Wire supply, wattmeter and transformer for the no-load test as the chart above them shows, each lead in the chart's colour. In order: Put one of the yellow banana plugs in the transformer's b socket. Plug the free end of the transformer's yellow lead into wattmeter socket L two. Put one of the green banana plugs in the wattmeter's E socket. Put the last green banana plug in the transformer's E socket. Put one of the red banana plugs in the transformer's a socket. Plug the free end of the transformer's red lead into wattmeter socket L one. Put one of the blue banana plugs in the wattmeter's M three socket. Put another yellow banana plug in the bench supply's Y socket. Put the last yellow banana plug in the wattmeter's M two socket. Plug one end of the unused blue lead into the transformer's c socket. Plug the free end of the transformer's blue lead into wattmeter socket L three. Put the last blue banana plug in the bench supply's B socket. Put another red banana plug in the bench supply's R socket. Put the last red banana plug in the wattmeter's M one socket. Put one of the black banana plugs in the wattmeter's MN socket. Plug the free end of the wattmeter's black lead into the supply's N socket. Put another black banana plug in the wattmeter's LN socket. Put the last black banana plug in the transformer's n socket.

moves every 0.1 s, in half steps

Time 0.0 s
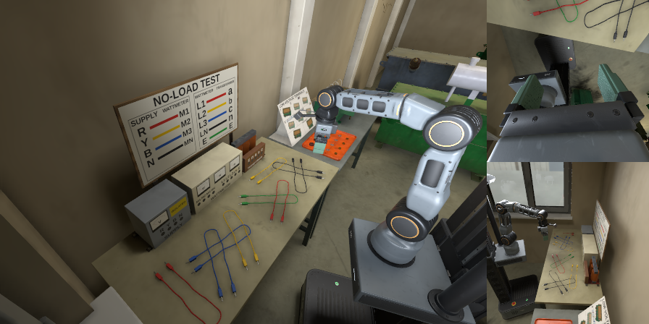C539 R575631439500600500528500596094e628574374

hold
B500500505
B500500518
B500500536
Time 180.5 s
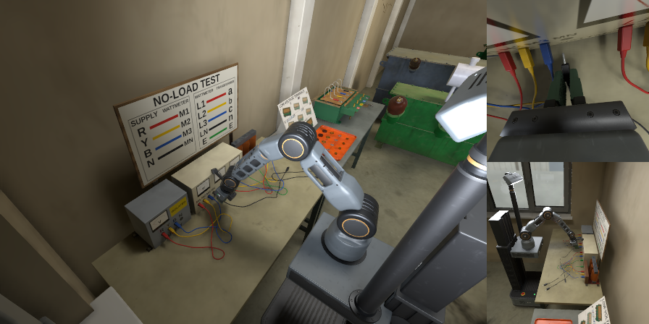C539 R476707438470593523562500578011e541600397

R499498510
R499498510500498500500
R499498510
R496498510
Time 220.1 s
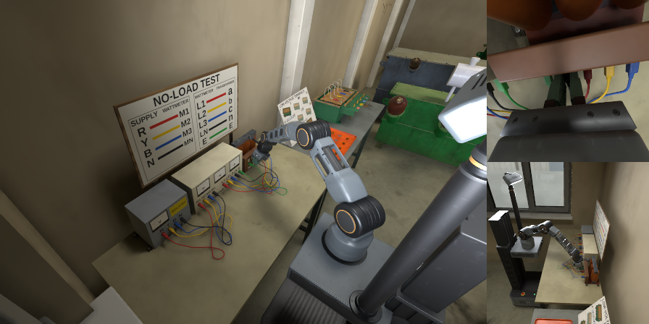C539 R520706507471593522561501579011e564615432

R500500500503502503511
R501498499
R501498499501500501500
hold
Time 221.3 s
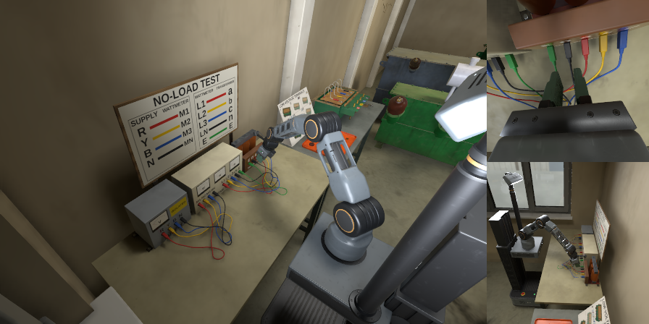C539 R527694499470593523562500579022e569600423

R547446401500500500509
R545452397
R547452395499500499517
R547452395
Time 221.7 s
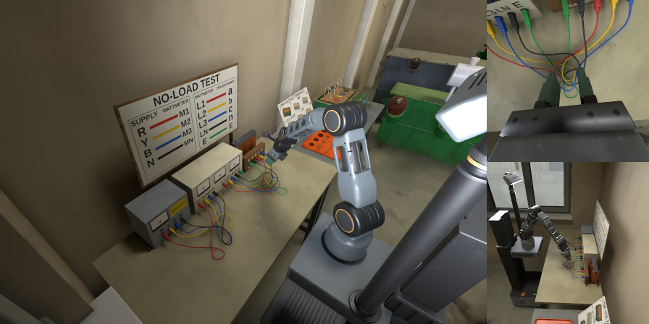C539 R537683477470592524562500578036e577584405

R545454397499500499512
R543458405
R536464418499498499509
R525474441
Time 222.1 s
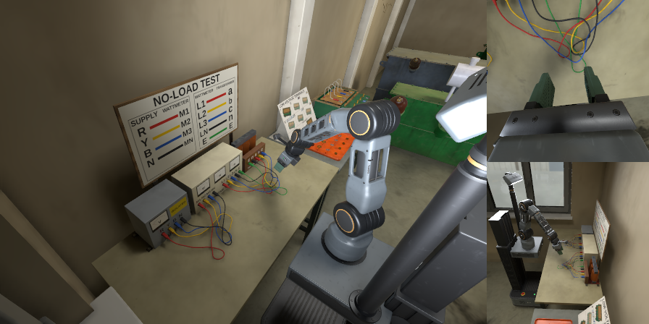C539 R545675459470592524562499578052e586575385

R517484461
R508492483
R503498494
hold
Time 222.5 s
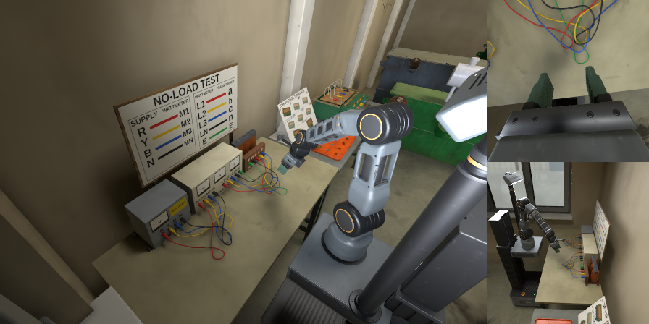C539 R548672452471593523561500579057e588574379

hold
hold
hold
hold
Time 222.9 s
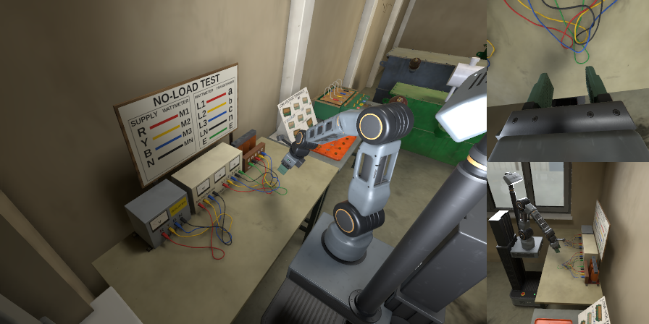C539 R548672452471593523561500579057e588574379

hold
hold
hold
hold
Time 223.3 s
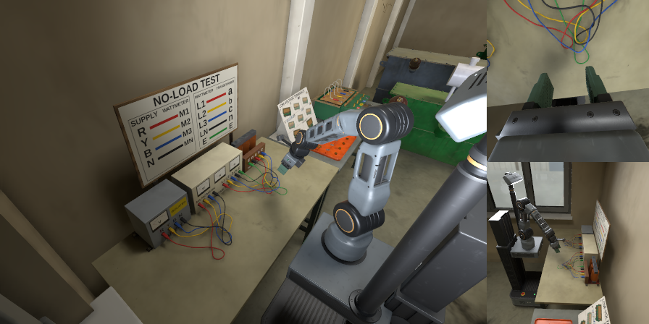C539 R548672452471593523561500579057e588574379

done
